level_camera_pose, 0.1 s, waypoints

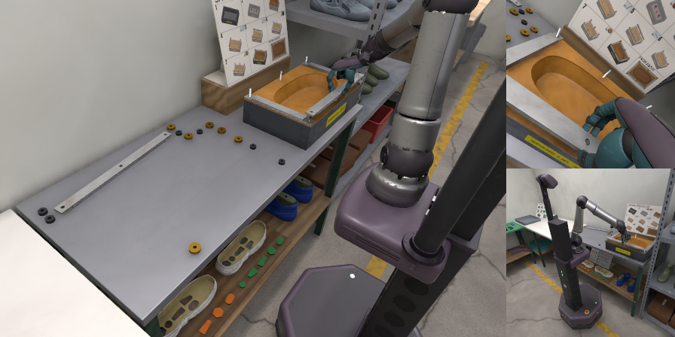R 338 549 1114, 0 100 1, -81 0 59, 25, tips 14 25 124, 24 65 125, 6 65 126, -10 43 56, -22 42 51. Base. Camera 1509, 4 64 77, 100 -7 0
R584637529500600501419500559025t500500500i500500500m500500500r500500500l500500500 B500500500

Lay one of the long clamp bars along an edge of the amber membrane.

R584640529500600501419500559011t501518495i499491497m500490496r501500500l501499501
